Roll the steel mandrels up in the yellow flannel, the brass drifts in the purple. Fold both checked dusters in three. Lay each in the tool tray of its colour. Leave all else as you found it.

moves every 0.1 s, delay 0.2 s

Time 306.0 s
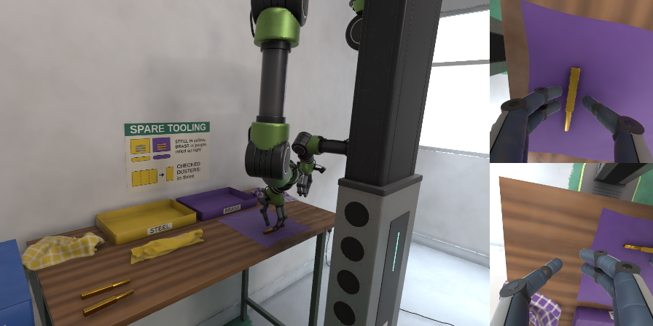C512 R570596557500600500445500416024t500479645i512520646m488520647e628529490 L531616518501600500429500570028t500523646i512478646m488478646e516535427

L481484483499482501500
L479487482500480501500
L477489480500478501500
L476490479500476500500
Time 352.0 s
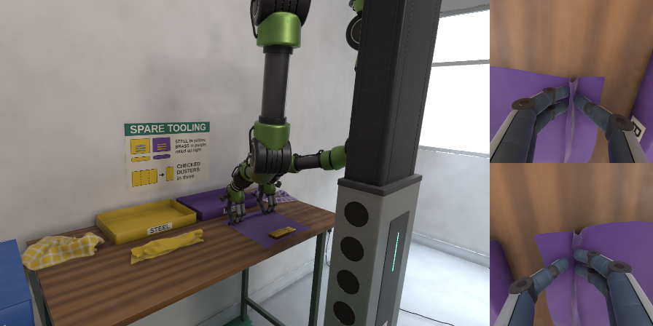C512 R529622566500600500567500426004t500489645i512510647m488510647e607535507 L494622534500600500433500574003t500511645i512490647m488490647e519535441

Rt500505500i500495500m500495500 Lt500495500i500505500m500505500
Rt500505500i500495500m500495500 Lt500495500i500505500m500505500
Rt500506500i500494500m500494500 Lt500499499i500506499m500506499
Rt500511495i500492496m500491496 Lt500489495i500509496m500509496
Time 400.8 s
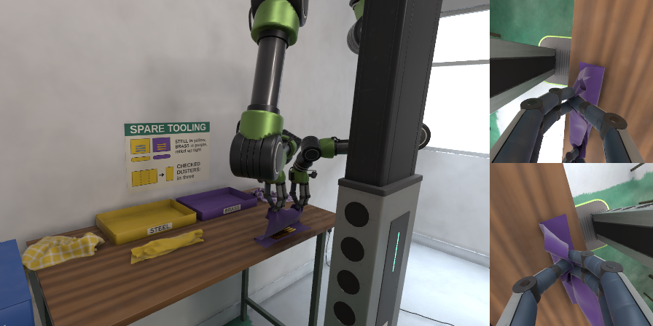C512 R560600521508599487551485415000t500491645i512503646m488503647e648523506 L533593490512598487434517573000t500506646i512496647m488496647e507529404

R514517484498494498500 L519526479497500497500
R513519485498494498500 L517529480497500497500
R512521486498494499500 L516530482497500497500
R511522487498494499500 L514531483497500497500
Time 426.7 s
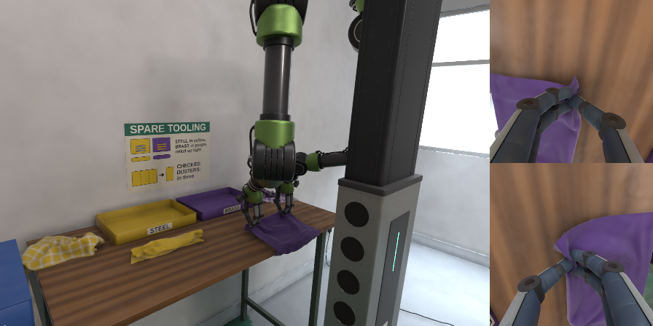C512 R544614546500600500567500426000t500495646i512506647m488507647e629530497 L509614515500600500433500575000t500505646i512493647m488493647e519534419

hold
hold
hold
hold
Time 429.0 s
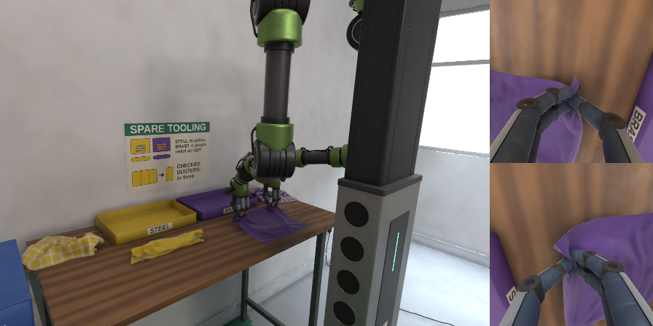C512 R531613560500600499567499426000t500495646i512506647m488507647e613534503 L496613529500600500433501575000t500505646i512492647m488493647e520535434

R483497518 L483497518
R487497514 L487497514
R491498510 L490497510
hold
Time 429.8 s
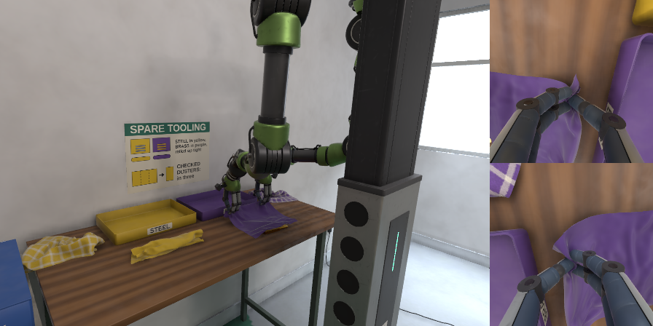C512 R524612568500600500567500426000t500495646i512506647m488507647e605535508 L489612537500600500433500575000t500505646i512492647m488493647e518535442

R499496501 L499496501
R498492502 L498492502
R496486504 L496486504
R495482505 L495482505
R494479506 L494480505
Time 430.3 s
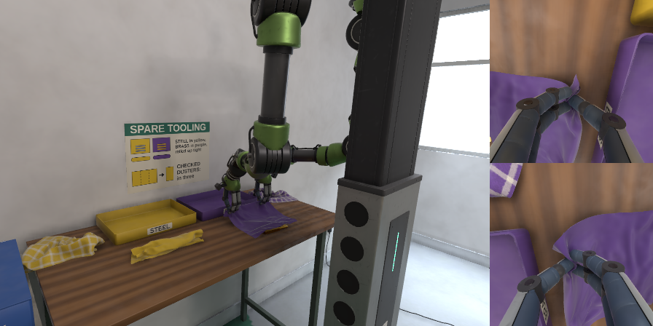C512 R523611569500600500567500426000t500495646i512506647m488507647e605535508 L489611538500600500433500575000t500505646i512492647m488493647e518535443

R494478505 L495478505
R495477505 L495478504
R496477504 L496477504
R497477504 L496477503
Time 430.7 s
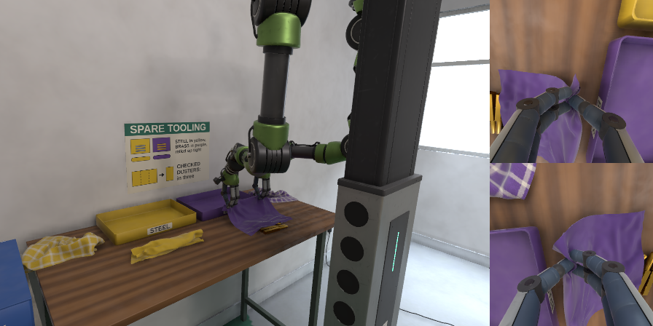C512 R521604571500600500567500426000t500495646i512506647m488507647e603535509 L487604540500600500433500575000t500505646i512492647m488493647e518535444

R497477503 L497476503
R498478502 L498478502
R498480501 L499481502
R499484501 L499485501
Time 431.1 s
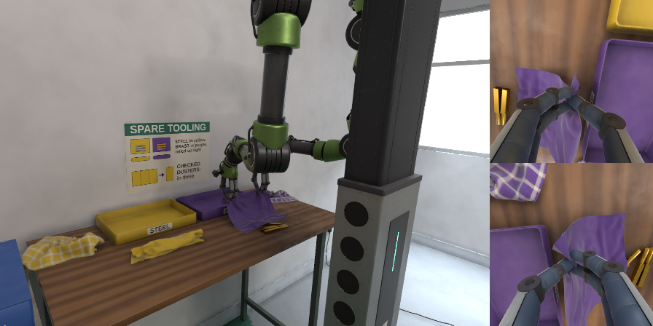C512 R520597572500600500567500426000t500495646i512506647m488507647e603535510 L486597541500600500433500575000t500505646i512492647m488493647e517535444

R500489500 L499489501
R500493500 L500493500
hold
hold
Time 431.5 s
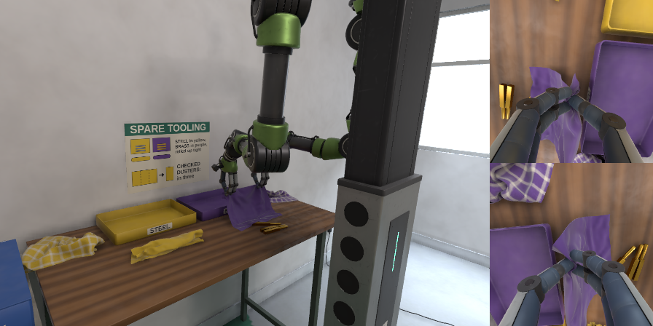C512 R520593573500600500567500426000t500495646i512506647m488507647e602535510 L485593542500600500433500575000t500505646i512492647m488493647e517535445

hold
R498500502500501500500 L498500502
R495502505500502500500 L494501505
R490504510500503500500 L490504510
R487506514500504500500 L486506514
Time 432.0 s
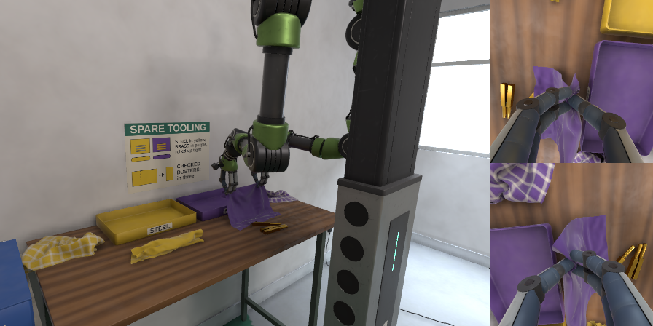C512 R519592573500600500566500425000t500495646i512506647m488507647e601535511 L485592542500600500433500575000t500505646i512492647m488493647e517535446

R485508516500505500500 L485509515
R484509516501505500500 L484509516
R485511515501505500500 L486511515
R486512513501505500500 L487511514
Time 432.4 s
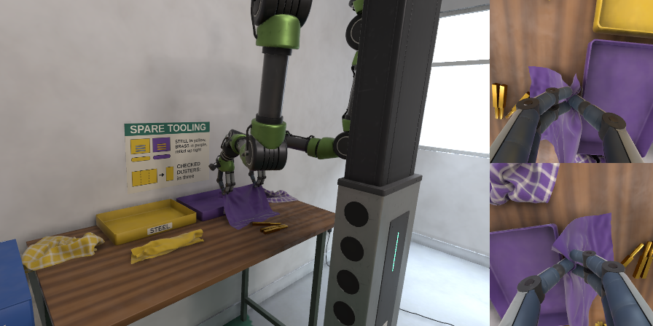C512 R515595578500600499563499422000t500495646i512506647m488507647e596535515 L481595547500600500433500575000t500505646i512492647m488493647e515534451

R488513513500505500500 L488513512
R489514512500505501500 L488514512
R489515512500505501500 L489516511
R490517511501505500500 L489517511
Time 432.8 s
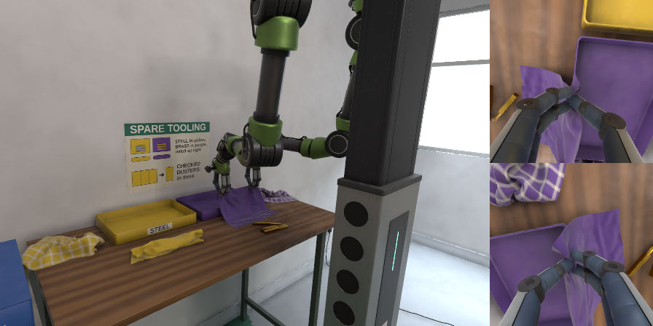C512 R511599583500600500559500419000t500495646i512506647m488507647e590534519 L476599552500600500433500575000t500505646i512492647m488493647e513533457

R491517509501504500500 L491517509
R493516507500503500500 L493516508
R495513505500502500500 L495513505
R497509503500502500500 L497509503
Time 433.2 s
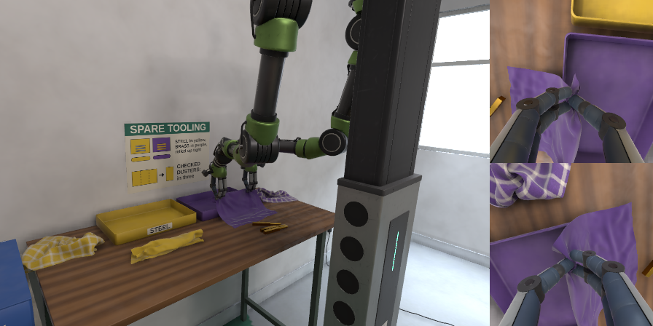C512 R507605587500600500554500416000t500495646i512506647m488507647e586533522 L473605556500600500433500575000t500505646i512492647m488493647e511532462

R498505502 L498505501
R499502500
hold
hold
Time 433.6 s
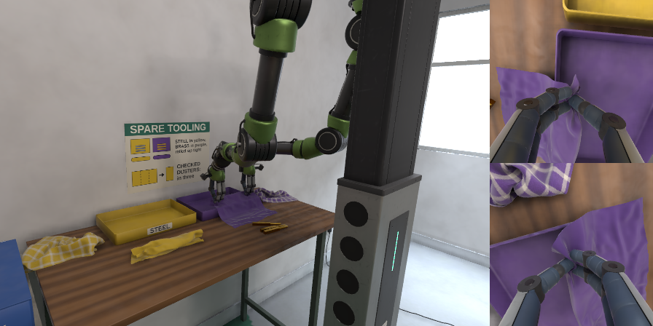C512 R506607588500600500553500415000t500495646i512506647m488507647e584533523 L472607557500600500433500575000t500505646i512492647m488493647e510531464

hold
Rt500523486i500482491m500482491 Lt500478486i500517491m500518491
Rt500506494i500496496m500496496 Lt500494494i500504496m500504496
Rt500486499i500512499m500512499 Lt500514499i500488499m500488499
Rt500479500i500518500m500518500 Lt500521500i500483500m500482500
Rt500478501i500519501m500519501 Lt500523501i500481501m500481501
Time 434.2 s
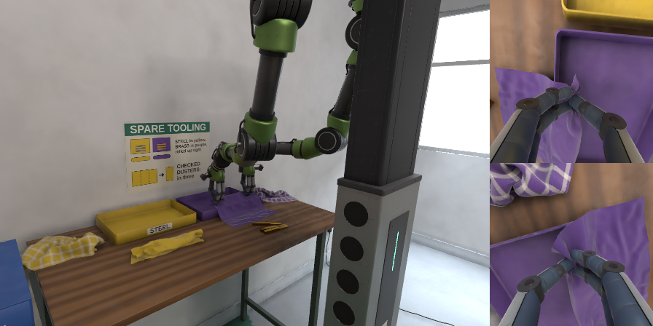C512 R506608588500600500553500415000t500494645i512507646m488507646e584533523 L472608557500600500433500575000t500506644i512492646m488493646e510531464

Rt500488500i500511500m500511500 Lt500512501i500490501m500489501
Rt500497500i500504500m500504500 Lt500503500i500497500m500496500
hold
Lt500499500
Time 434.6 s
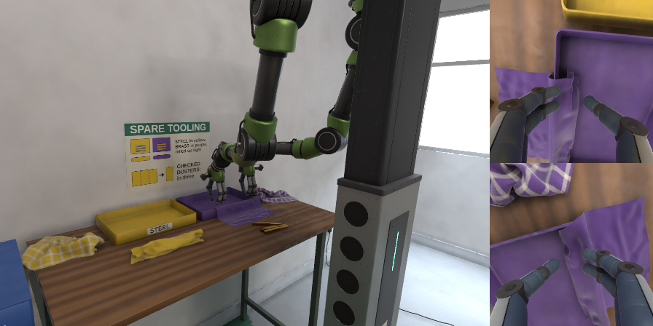C512 R506608588500600500553500415035t500473645i512525646m488525646e584533523 L472608557500600500433500575036t500527645i512474647m488475647e510531464

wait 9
R502491499t500502500i500498500m500498500 L501492498t500505500i500495500m500495500
R503483498500501500500t500508498i500494499m500494499 L500484496
R505475497500503500500t500503499i500498499m500498499 L500475493
R507473494500504500500t500508497i500493498m500493498 L501472488
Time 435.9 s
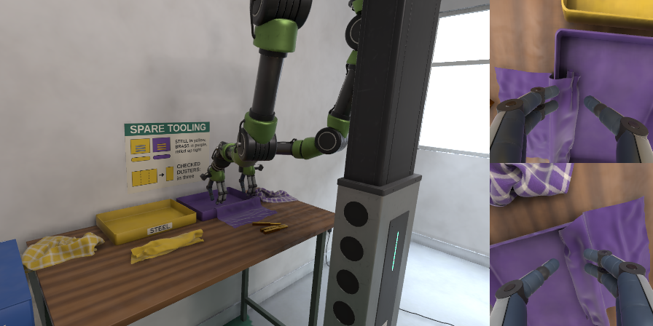C512 R506607588500600500553500415032t500475645i512524647m488524647e585533523 L472607557500600500433500575039t500529645i512473646m488473646e510531463

R509479489500506500500t500498501i500500501m500500501 L502475481
R510488482500508500500i500501501m500501501 L502481474
R512496473500511500500 L503487466500501500500
R514499466500513500500 L505491460500502500500
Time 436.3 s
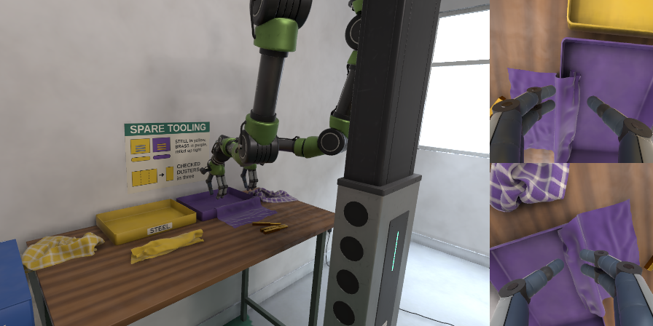C512 R508599586500600500549500413023t500480644i512520646m488520646e588534520 L472599553500600500433500575044t500531645i512470646m488470646e512533457

R515501459500514500500 L507493455500503500500
R516501455500515500500 L509495452500503500500
R516502453500515500500 L511496452500503500500
R515502454500514500500 L513497454500503500500
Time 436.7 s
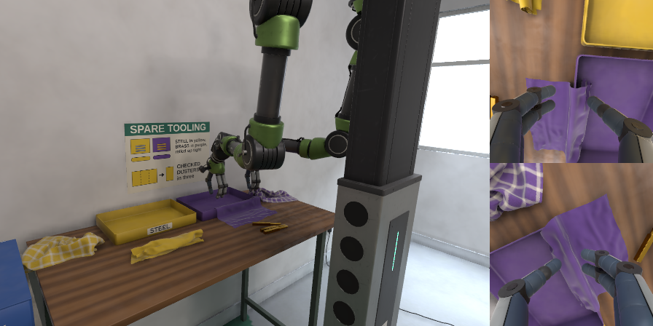C512 R513599573500600500534500406027t500477645i512522646m488522646e594535515 L473595539500600500435500576044t500531645i512470646m488470646e516535444

R514503457500512500500 L515499458
R513504460500511500500 L517500461499503500500
R512508461499510500500 L519502463499503500500
R512510463499509500500 L520503464500503500500
